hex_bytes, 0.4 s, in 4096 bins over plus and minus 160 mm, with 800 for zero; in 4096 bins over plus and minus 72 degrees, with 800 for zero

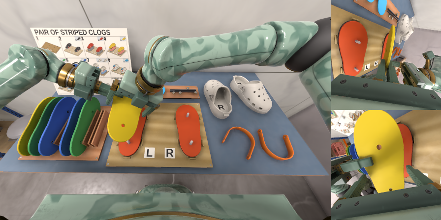R -122 292 215, -60 80 0, 80 60 -1, 110. L -158 282 258, 82 57 0, 57 -82 0, 6. Base. Head 0 55. Camera 456, 0 82 57, 100 0 0

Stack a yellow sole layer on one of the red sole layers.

7FF808845800800800000800800800800800800EEB800800800800800
